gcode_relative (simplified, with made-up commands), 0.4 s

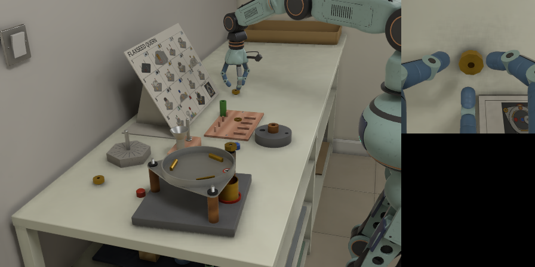R 598 -376 42, 1 -2 -100, 51 86 -1, 45, tips 0 -31 147, 26 15 146, -26 15 147. Base. Camera 88 1356 647, 33 -85 -41, -94 -34 -5

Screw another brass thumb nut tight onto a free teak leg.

G91 G1 X2.4 Y2.8 Z-21.8 A1.0 B0.4 C0.3 S45.0
